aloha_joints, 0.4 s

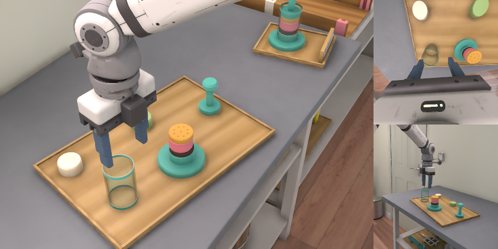R joints -22 25 96 0 58 22, 564 202 123, 1 0 -100, 0 -100 0, 63. Torso joints 443. Camera 101 543 675, 51 -54 -67, -73 -68 -1
[-0.381, 0.442, 1.674, -0.001, 1.019, 0.383, 0.57, 0.443]

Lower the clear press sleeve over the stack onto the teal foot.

[-0.404, 0.463, 1.657, 0.004, 1.011, 0.403, 0.57, 0.443]
